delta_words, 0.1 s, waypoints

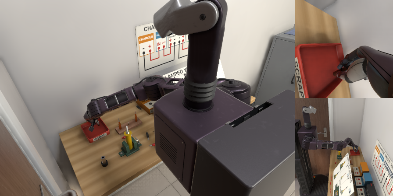R -300 650 720, 19 91 38, -90 0 44, 4, tips 13 30 104, 20 46 105, 5 47 106, -8 35 49, -18 34 44. Base. Camera 697, -3 58 82, 100 6 0

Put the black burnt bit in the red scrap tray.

R left 3 down 14 near 8 tipnear 1 close 4t498507498i499496499m500496498r500500500l501500501 B500501500
